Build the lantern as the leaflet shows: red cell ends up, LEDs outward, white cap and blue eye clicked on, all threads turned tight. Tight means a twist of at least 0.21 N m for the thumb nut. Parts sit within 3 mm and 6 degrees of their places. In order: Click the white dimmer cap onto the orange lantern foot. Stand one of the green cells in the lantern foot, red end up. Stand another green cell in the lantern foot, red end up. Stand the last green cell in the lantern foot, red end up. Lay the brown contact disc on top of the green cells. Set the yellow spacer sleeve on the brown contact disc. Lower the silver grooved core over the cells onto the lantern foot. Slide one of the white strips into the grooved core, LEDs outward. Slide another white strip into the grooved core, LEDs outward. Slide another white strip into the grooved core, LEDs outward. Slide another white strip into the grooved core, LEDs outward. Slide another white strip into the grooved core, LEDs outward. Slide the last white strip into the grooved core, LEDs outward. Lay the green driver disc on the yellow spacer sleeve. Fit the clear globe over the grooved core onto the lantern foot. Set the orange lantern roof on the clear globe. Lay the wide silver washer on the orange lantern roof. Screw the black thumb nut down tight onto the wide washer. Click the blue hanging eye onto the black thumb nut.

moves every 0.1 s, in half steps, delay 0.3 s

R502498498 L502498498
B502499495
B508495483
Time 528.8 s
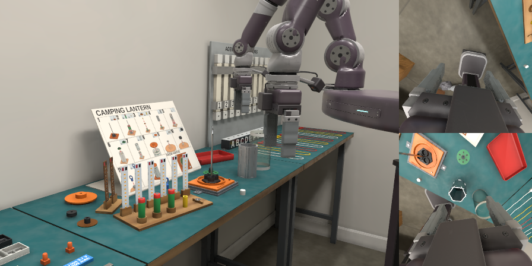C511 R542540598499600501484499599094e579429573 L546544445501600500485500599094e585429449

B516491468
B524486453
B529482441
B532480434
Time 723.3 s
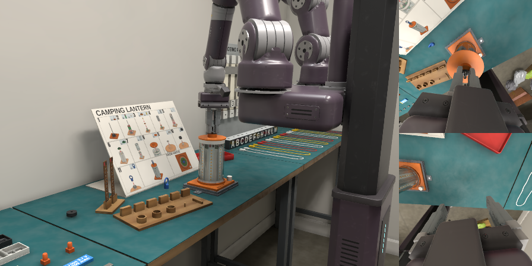C511 R552550607500600500533500594094e568429582 L516555555500600500598500518016e525438520

hold
hold
hold
L500494498
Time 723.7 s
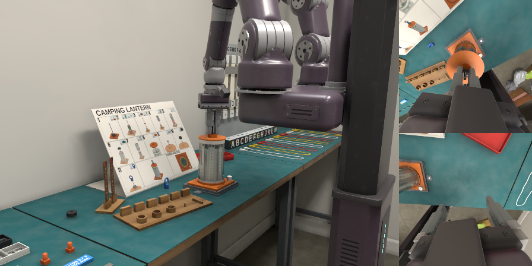C511 R552550607500600500533500594094e568429582 L516555555500600500598500518033e524438520

L500480498
L500460496
L498436496
L487428487500498500500
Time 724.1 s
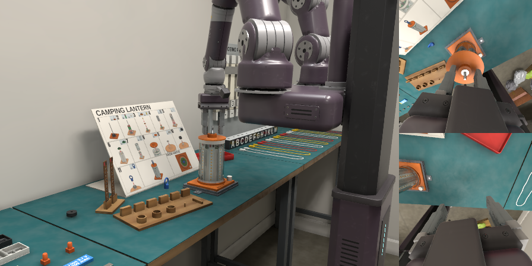C511 R552550607500600500533500594094e568429582 L516555555500600500598500518044e525437519

L454448465500494500500
L418478440500488500500
L399502428500484500500
L398516424498482500500
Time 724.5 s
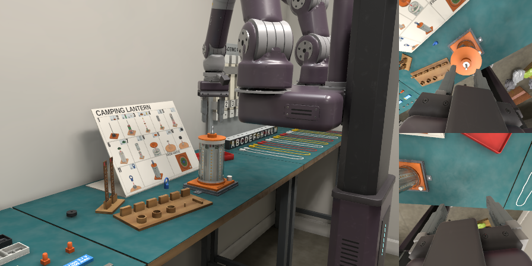C511 R552550607500600500533500594094e568429582 L513542553500600501598500519044e524428511

L396522422498478502500
L396524422500476502500
L396524424500476502500
L398524424498476502500
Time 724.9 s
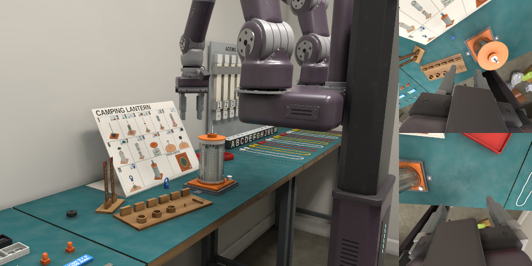C511 R551550607500600500533500594094e568429582 L492543538501600500595499531044e512428504

L396524424498474502500
L398522424500474502500
L396524424500474504500
L396526424498476504500
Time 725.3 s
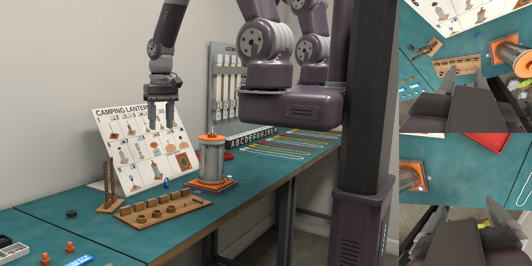C511 R552550607500600500533500594094e568429582 L470548523501600501588499547044e497433497

L398528424498476502500
L400530426500476502500
L402540427500478502500
L403550429498480502500
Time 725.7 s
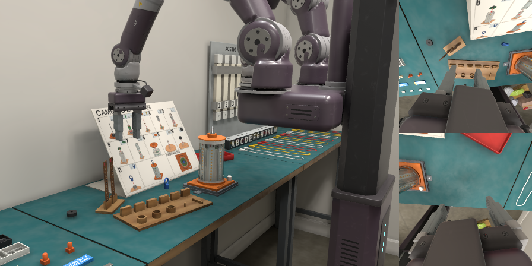C511 R552550607500600500533500594094e568429582 L447554508501600501578499563044e483442489

L414564438498484504500
L431578448500486504500
L461584469500490502500
L485582488
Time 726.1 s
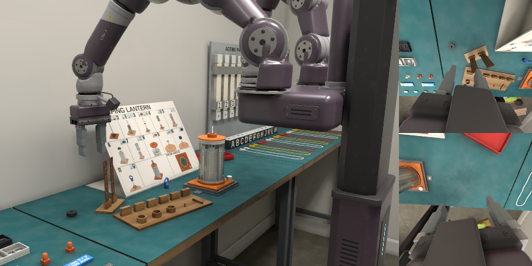C511 R551550606500600500533500594094e568429582 L426563493501600501567499574044e470457481

L498566498
L502544500
L502522500
hold
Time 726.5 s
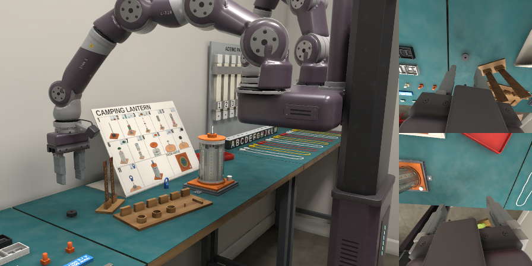C511 R551550606500600500533500594094e568429582 L419581488501600500563499578044e465473479

hold
hold
hold
hold
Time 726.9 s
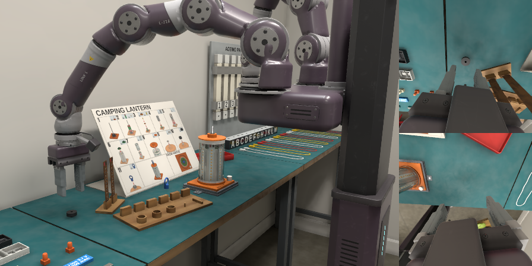C511 R551550606500600500533500594094e568429582 L419585488500600500563500578044e464476479

L502498500
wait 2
L502510500
L502524500
L500542500500498502500
L500554500
L502552500
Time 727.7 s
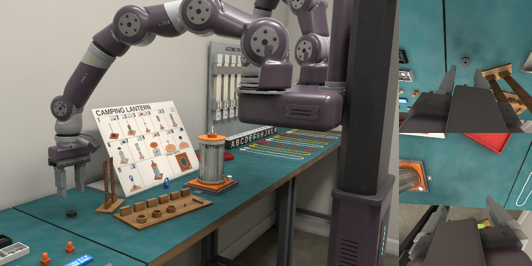C511 R551550606500600500533500594094e568429582 L419588488500600500563499578044e464478479

L502542500
L500524500
L502510500
L502502500
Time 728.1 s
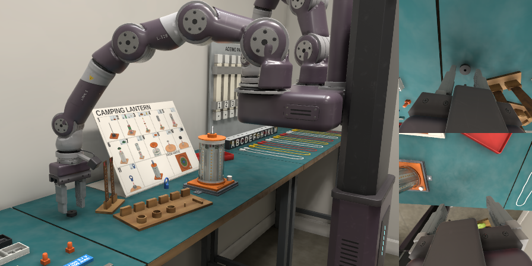C511 R551550606500600500533500594094e568429582 L419599488500600500562500578044e464489479

hold
hold
hold
L502498498500500500460
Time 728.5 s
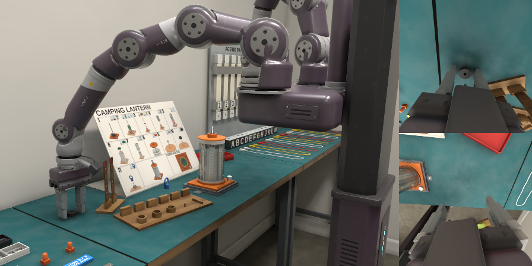C511 R551550606500600500533500594094e568429582 L419601488500600500562500578044e464490479

L502498498500500500460
L502498500500500500460
L502498500500500500490
L502490500500500500490
L502474498500500500490
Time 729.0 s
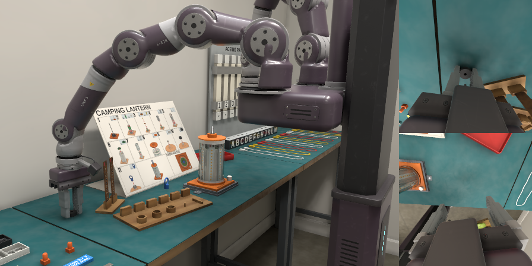C511 R551550606500600500533500594094e568429582 L419601488500600500562500578027e464490479

L502460498
L502452500
L504448500
L504446500
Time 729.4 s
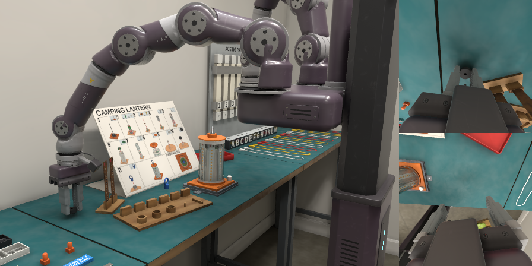C511 R551550606500600500533500594094e568429582 L419596488500600500562500578027e464486479

L502446498
L502448498
L502446500
L504442500500496500500
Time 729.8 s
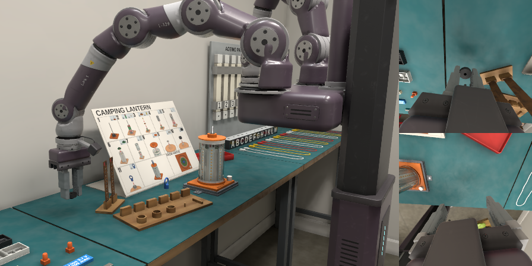C511 R551550606500600500533500594094e568429582 L419585488500600500562500578027e465475479

L517432510500488500500
L541426527500478498500
L568426544500466498500
L586436556500456498500
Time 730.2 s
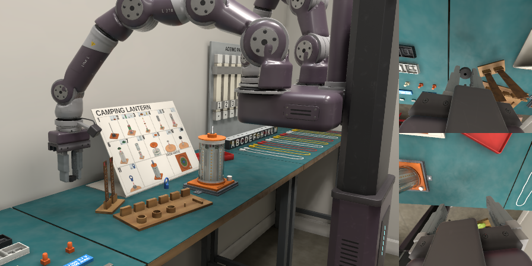C511 R551550606500600500533500594094e568429582 L420572489499600500559500581027e468464479

L596450563500448498500
L601458568502442498500
L605466570502438498500
L605472568502436498500
